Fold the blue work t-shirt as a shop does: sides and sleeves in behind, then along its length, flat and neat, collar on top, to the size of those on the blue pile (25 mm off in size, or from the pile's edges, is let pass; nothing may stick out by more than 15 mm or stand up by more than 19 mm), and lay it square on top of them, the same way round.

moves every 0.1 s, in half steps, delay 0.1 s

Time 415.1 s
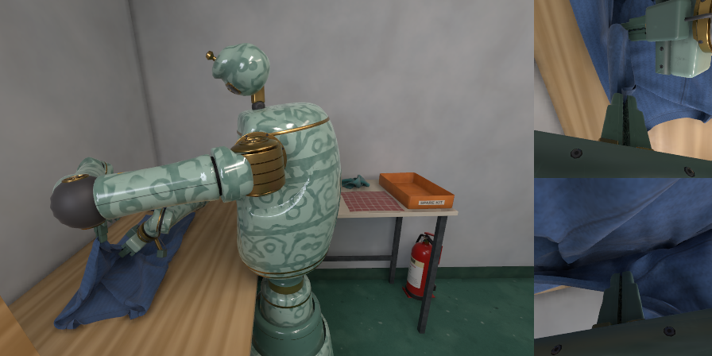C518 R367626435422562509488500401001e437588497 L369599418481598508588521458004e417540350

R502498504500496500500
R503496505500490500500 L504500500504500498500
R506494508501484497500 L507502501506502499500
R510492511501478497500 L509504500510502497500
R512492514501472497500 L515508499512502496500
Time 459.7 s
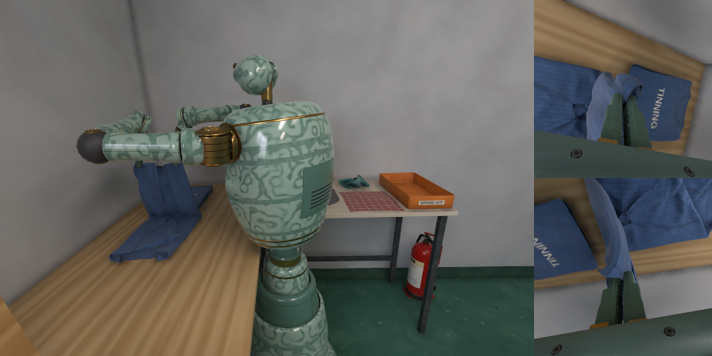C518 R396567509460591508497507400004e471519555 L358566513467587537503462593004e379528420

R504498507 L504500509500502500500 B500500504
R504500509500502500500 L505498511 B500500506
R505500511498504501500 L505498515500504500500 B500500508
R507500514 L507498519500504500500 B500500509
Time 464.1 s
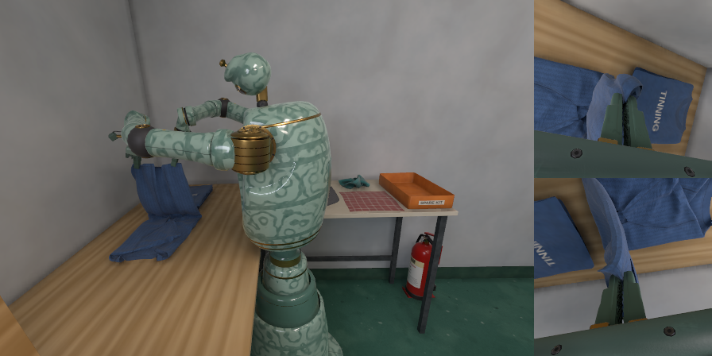C518 R395567507460591507498507400004e443511571 L357567511466587536501463593004e411526427

R509498518500504500500 L509498522 B500500512
R507500514500504500500 L507498519500504500500 B500500510
R506500513500504500500 L506498517 B500500509
R505498511 L505498515500502500500 B500500508
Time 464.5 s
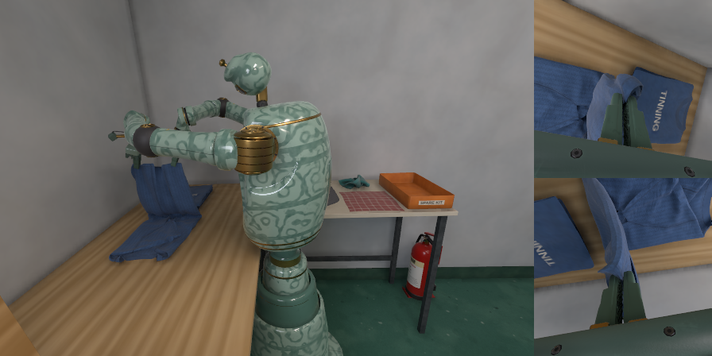C518 R395567507459591507499507400004e441511572 L357566511466587536501463593004e413526429

R504498509500502500500 L506498513500502500500 B500500506
R505498506500502500500 L505498511 B500500505
R504500504 L503500505500502500500
L502500504 B500500502
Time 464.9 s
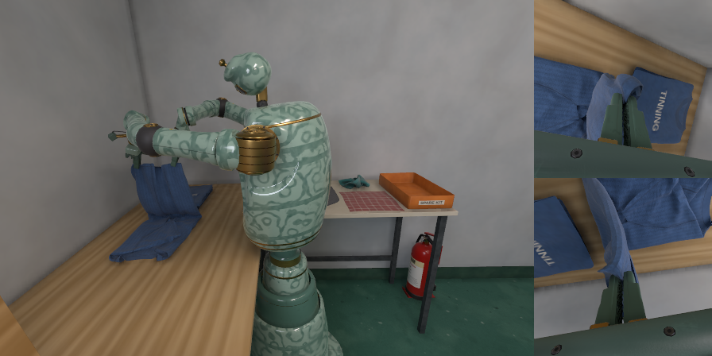C518 R395567507459591507499507400004e440510572 L357566511466587536501463593004e415526430

hold
hold
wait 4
R501506493 L501506493498500501500
R500516482 L500516482496500500500
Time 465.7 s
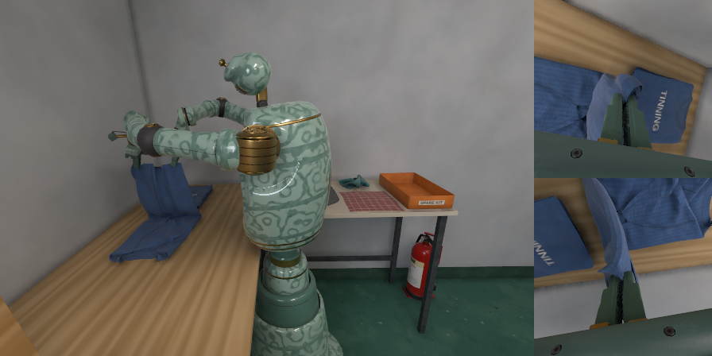C518 R395567507459591507499507400004e440511572 L357567511466587536501462593004e415526430

R499530467497500499500 L500532469494500501500
R498542456496502500500 L500544455493500499500
R498556443496502500500 L501556444490502498500
R499564434496502500500 L501564435487502500500
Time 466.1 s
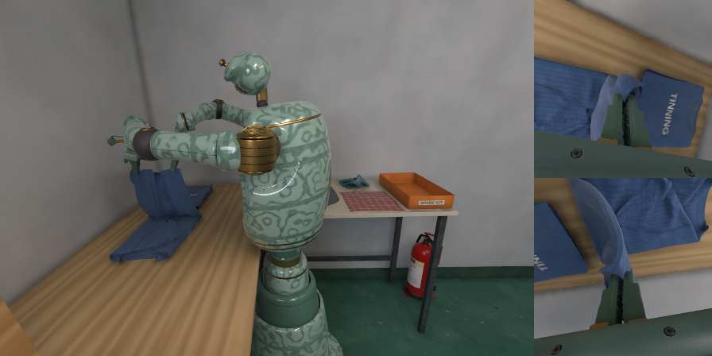C518 R395573501460591506498506400004e436513567 L357573505466588532501466594004e413529425

R499570429493500499500 L499570431485502501500
R499570429493500499500 L499572431487502500500
R497570430493502499500 L499570431487500500500
R499568429 L501570430487500500500
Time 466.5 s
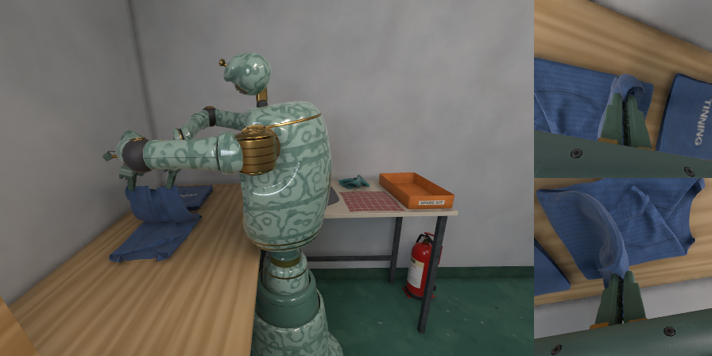C518 R394587487461592503498502400004e428521555 L356587491466591525503475597004e411535414

R499568429494500501500 L501570430487500500500
R497570430494500501500 L499570431488500499500
R498572432493500499500 L499570431489500501500
R498568432 L499568431489500501500
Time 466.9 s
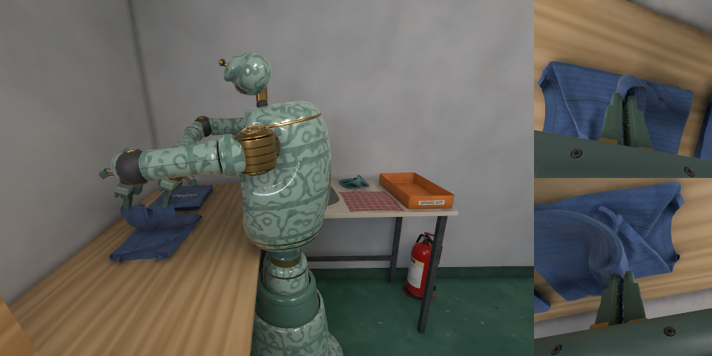C518 R394602472461592500496499400004e422531542 L356602477466593517503483599004e411541405

R499560438496498500500 L500562437491500500500
R499550449496498500500 L499550449491500500500
R498538465 L499536462
R500524478 L500522478496500500500
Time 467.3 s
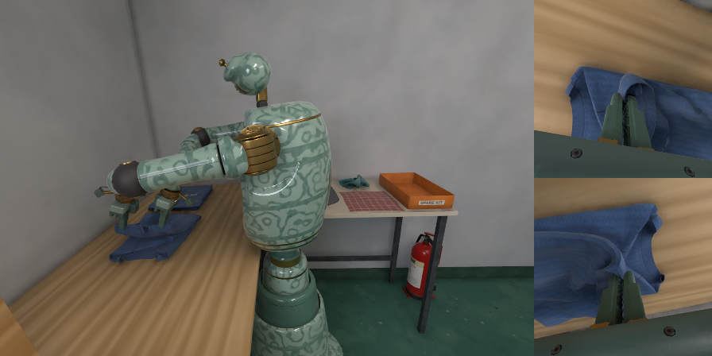C518 R393615460462593498497496400004e421542530 L355615464466593511503489599004e412546398

R501510488498500501500 L503512487
hold
hold
hold
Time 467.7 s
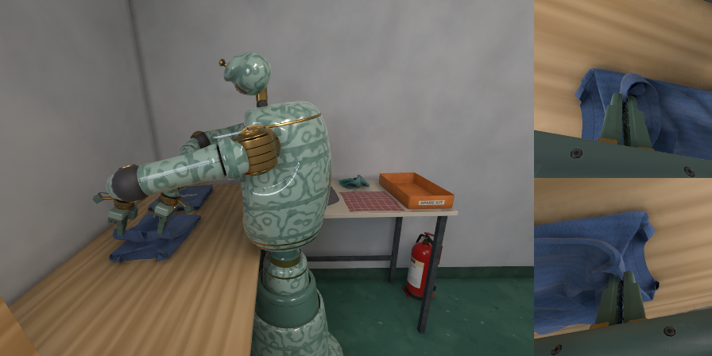C518 R393618457462592497497495400004e421545527 L355618461466594509503491600004e413548396

L500498500
hold
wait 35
R498518487499500498500 L499518485496500500500
R497538477 L499536471493500499500
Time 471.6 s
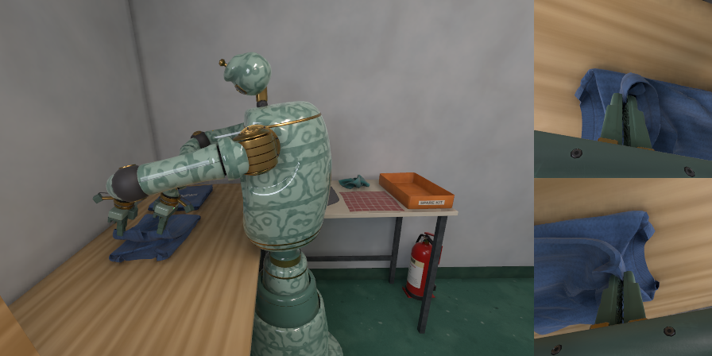C518 R393618457462593497497495400004e421545527 L355618461466594509503491600004e412548396

R498550474499500498500 L500548469492500497500
R499548480499500498500 L498548474492500497500
R502550486501500497500 L500552482492500497500
R500550491503500496500 L501550488492500497500
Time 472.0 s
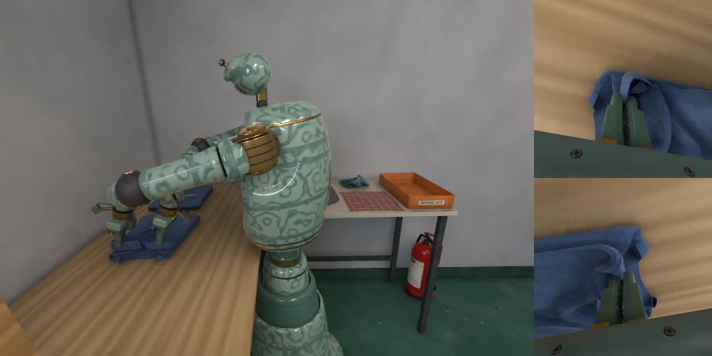C518 R393628452464593497496495400004e423551522 L355628455468595504503497600004e413552396

R502532495 L501532493495500498500
R501510497
hold
R500500500 L502500499
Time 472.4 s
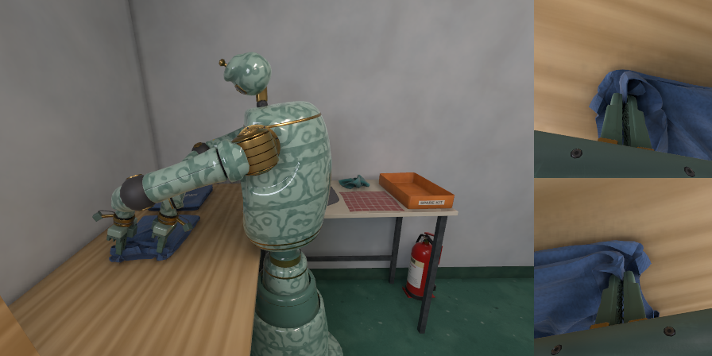C518 R393634451465594498496497400004e424556519 L355634454469595501503499600004e414555399

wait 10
R502500513 L501500511
R502500521500500500510 L502502521500500500510
R500500518500498500508 L501502520498500501508
R500502504500500500512 L500502504498500501517
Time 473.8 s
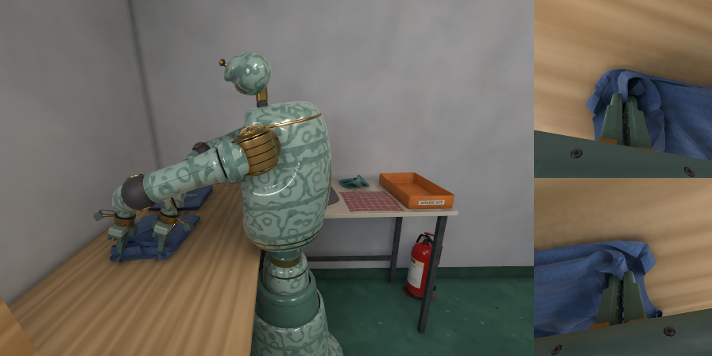C518 R393634453465594498496497400012e424556521 L355634456469595501503499600007e414555401

R502500490 L499498489500500500500
R502500481500500500514 L502498481
R500498473 L500498473
R501496466 L499496467500500500504
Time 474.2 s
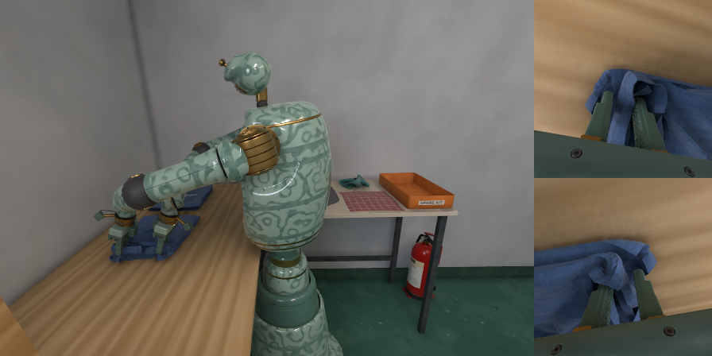C518 R393634452465594498497497400026e424556520 L355634455469595501503500600024e414555400

R500490464 L501490466
R501478470500500500506 L500478473499500498504
R508452494499500494500 L495452494500500491500
R517428516499500489504 L486428518499500485504
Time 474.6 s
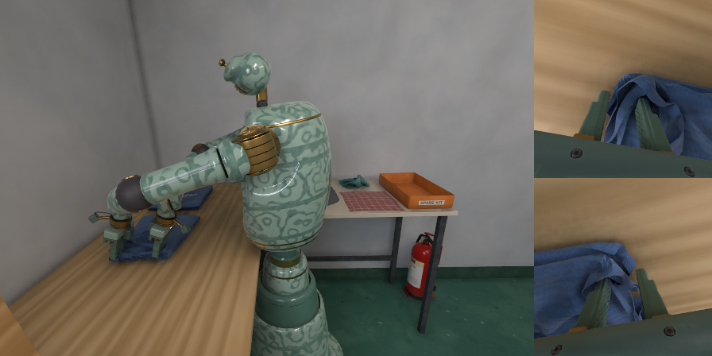C518 R393632445466594498497497400032e425556514 L355632448469595501503500600032e414554394

R522418540500500487500 L480416541499500480500
R525424550500500487500 L481424552500500478500
R516452537499498489500 L490452538
R507480514 L497480517500500496500
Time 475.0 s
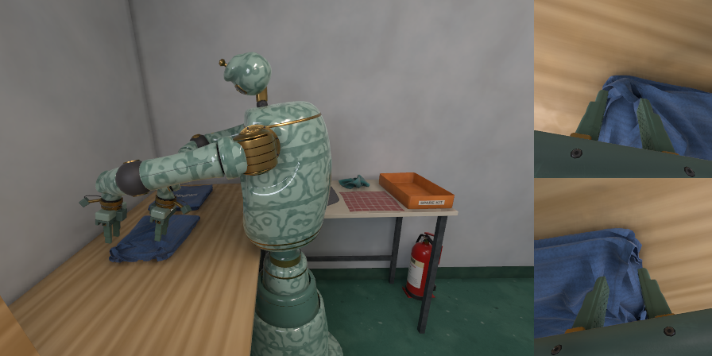C518 R397617452473596497497496400036e422546523 L351617455482598500503500600036e412545405

hold
L500498496500500500500
hold
L501500502
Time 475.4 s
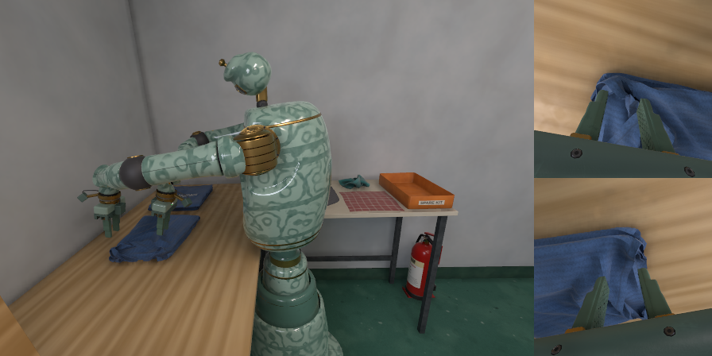C518 R397615453476597497497496400036e421545525 L350615457484599500503500600036e412544408

hold
hold
R499498507 L503498501
R496496520 L504498504502500499497
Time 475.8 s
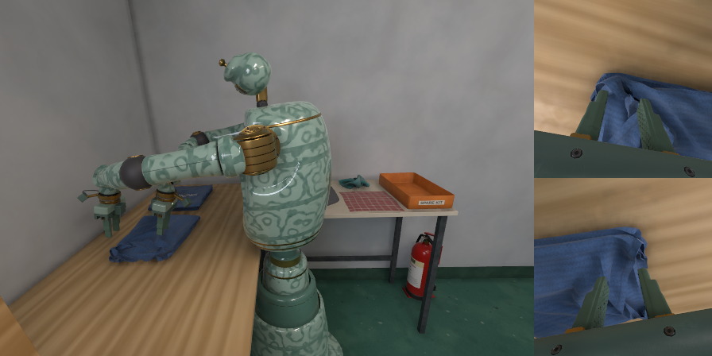C518 R397615453476597497497496400036e421545525 L350615457484599500503500600036e412544408

R490492538503502501500 L505496506
R485490554503502501503 L507496510503500501500
R480490572502500499500 L509494513504500503500
R475492586502500499500 L512494516505500502500
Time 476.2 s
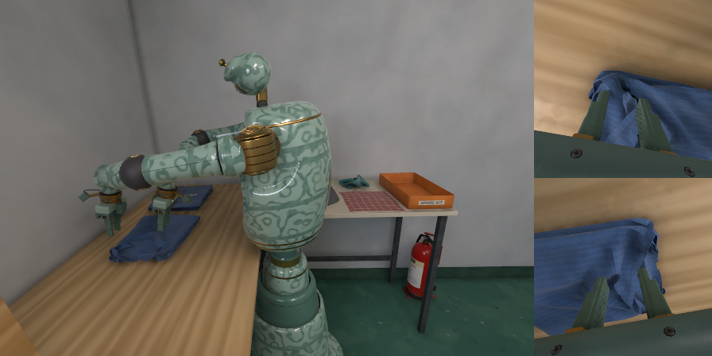C518 R395614460475597498497497400039e421543531 L351615458484599502503499600033e411544407

R473494594 L512496516505500502500
R471496595504500500500 L514496515505500502496
R471496595 L515498517504500500500
R471498595502500499503 L514498515505500502497
